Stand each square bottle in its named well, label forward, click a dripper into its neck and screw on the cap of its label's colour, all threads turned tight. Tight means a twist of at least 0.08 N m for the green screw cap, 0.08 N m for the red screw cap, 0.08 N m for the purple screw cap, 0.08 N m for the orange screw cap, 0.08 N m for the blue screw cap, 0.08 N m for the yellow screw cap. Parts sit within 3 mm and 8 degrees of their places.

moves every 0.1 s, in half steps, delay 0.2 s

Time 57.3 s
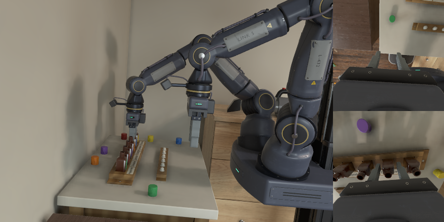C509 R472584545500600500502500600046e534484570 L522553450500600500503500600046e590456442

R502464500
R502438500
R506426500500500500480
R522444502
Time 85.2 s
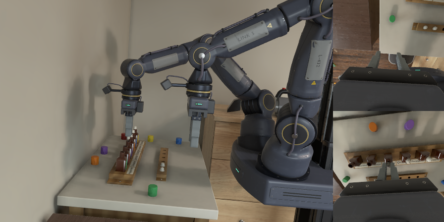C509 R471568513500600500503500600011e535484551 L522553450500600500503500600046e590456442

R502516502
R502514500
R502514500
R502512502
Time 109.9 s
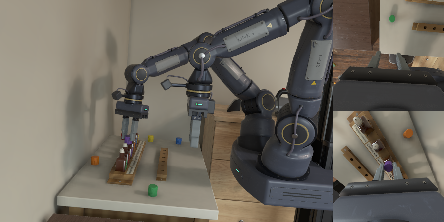C509 R471572513493599492425500566025e537481555 L522553450500600500503500600046e590456442

R504500504500624498500
R504500502500626498500
R504500502502626498500
R504500502502626498500
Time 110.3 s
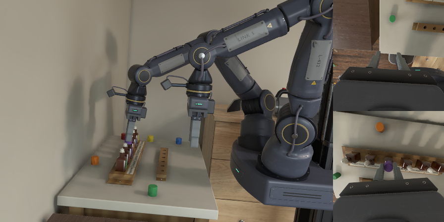C509 R471572513489599500505501600025e541480544 L522553450500600500503500600046e590456442

R504500502500626500500
R504500502500626500500
R504500502500624500500
R504500502500626500500
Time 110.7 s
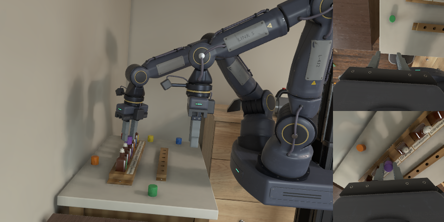C509 R471572514494599508581500559025e543485534 L522553450500600500503500600046e590456442

R504500500500624500500
R504500500500626500500
R502500500500616500510
R502500502500576500500
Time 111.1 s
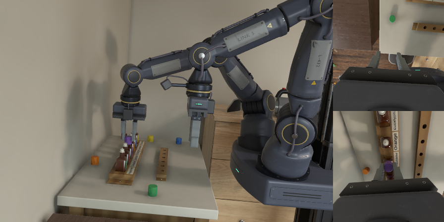C509 R471572514503599510597500475025e541490529 L522553450500600500503500600046e590456442

R502500502500532500500
hold
hold
hold
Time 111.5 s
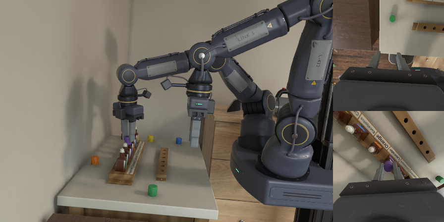C509 R471572514507599508576500434035e540492528 L522553450500600500503500600046e590456442

R502498502500492500500
R502498502500450500500
R502498502498406502500
R502498502498380500500
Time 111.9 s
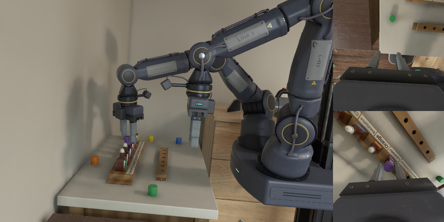C509 R471572514507599509579500438035e540492528 L522553450500600500503500600046e590456442

R502496502500376500500
R500498502500374500500
R500498500500372500500
R500498502500372500500
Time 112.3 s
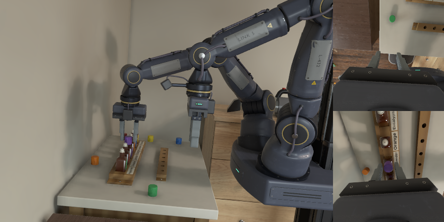C509 R471572514498599510599500517035e542486532 L522553450500600500503500600046e590456442

R502498502500376500500
R502498502500374500500
R502498500500374500500
R502498500498374500500
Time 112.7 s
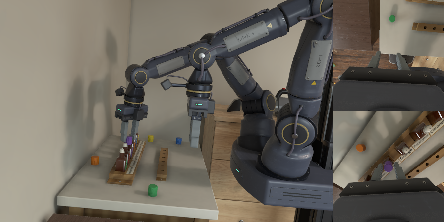C509 R471572514491599505549500587035e541481541 L522553450500600500503500600046e590456442

R502498500498374500500
R502500502500374500500
R504498502500374500500
R504498500500374500500
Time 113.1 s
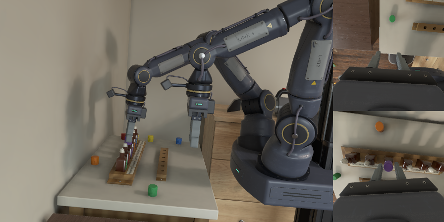C509 R471572513490599496462500593035e538481553 L522553450500600500503500600046e590456442

R502498500500376500500
R502500500500374500500
R502500502500382500485
R502498502500424500500
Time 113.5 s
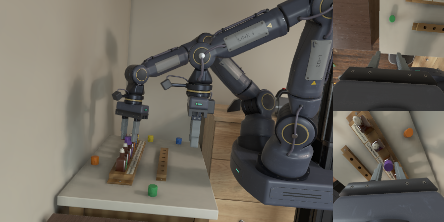C509 R471572513497599490404500529035e532486561 L522553450500600500503500600046e590456442

R504498500500470500500
R504498500
hold
hold
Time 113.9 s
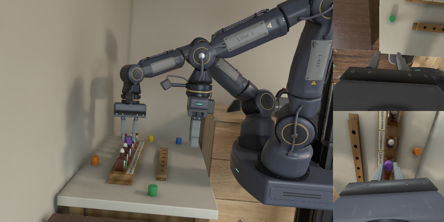C509 R471572513502599490401500484025e530488563 L522553450500600500503500600046e590456442

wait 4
R504500502
hold
hold
R502500502500548500500e511486487
R502500502500598500500
R502502502500624500500
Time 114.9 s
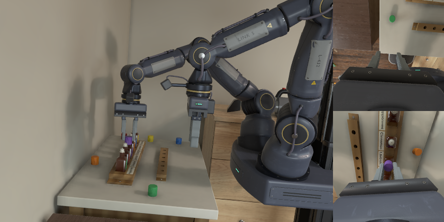C509 R471572513500599490400500495025e531487562 L522553450500600500503500600046e590456442

R502502502500628500500
R502502502500626500500
R502502502500626500500
R502502502500624500500
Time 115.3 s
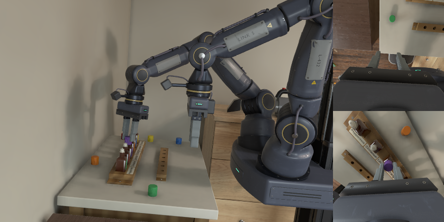C509 R471572513492599493433500575025e537481555 L522553450500600500503500600046e590456442

R502502502500626500500
R502500504500624500500
R502500504500628500500
R502500504502624498500
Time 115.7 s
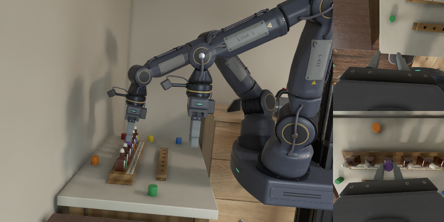C509 R471572513489599501516501599025e541480544 L522553450500600500503500600046e590456442

R504500504502626498500
R504500504502624500500
R504500504502624500500
R504500502502626500500
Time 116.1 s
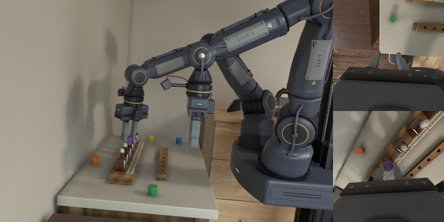C509 R471572514495600509587500550025e542484534 L522553450500600500503500600046e590456442

R504500502500624500500
R504500502500624500500
R504500502500618500500
R504500502502576500500
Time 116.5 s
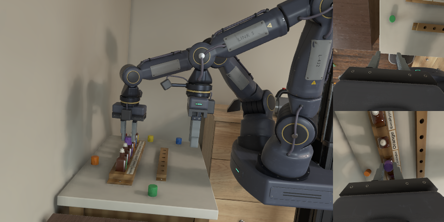C509 R471572514504600509593500464025e541490529 L522553450500600500503500600046e590456442

R504500502500530500500
hold
hold
R502500502500502500511
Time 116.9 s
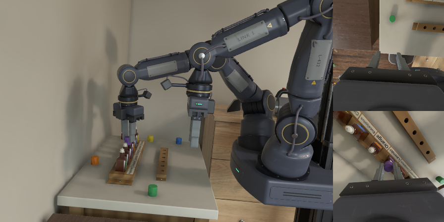C509 R471572514506599508576500435025e540492528 L522553450500600500503500600046e590456442

hold
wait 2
R502498500
hold
R502498500500500500504
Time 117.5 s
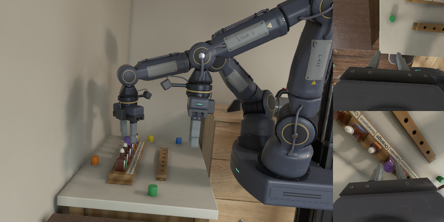C509 R471573514507599508576500435036e540492528 L522553450500600500503500600046e590456442

R502498502
R502490502
R502474502
R504466504500494500500
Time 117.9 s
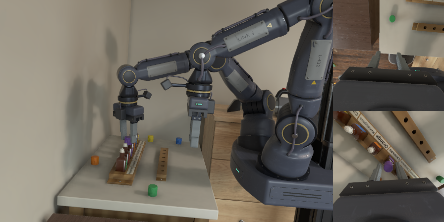C509 R471572514507599508576500435040e540492528 L522553450500600500503500600046e590456442

R505470508500486500500
R515480521498462500500
R527492542496430502500
R541496569496406502500
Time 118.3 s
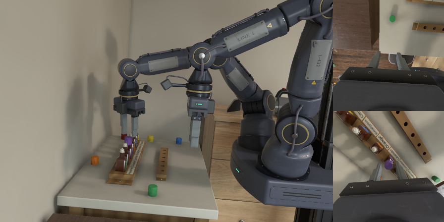C509 R472567515506599509583500445040e542488530 L522553450500600500503500600046e590456442

R557498594496396502500
R570498609496392500500
R578498616496390500500
R578498616498390498500
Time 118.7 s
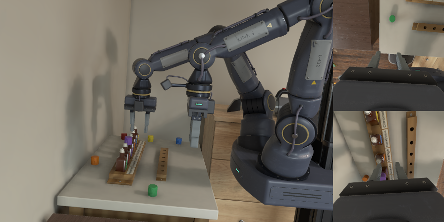C509 R483566533499600507599500512040e551471544 L522553450500600500503500600046e590456442

R576500616498392498500
R576500618498392496500
R578498616498392496500
R578498616498392496500
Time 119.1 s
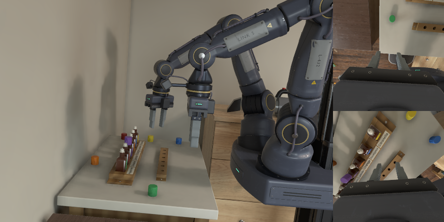C509 R498566556496600503562500578040e562461568 L522553450500600500503500600046e590456442

R578500616500392496500
R574506610502390496500
R567518597502390494500
R551544572502402494500
